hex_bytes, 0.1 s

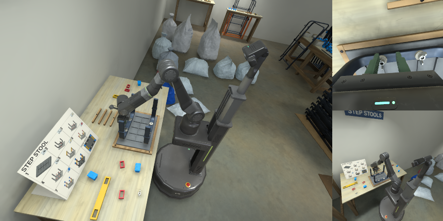R -158 969 824, 1 100 0, 18 0 98, 40. Base. Camera 1047, 11 68 72, 99 -16 0

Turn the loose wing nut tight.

7AF8657FF800808781A39800800800
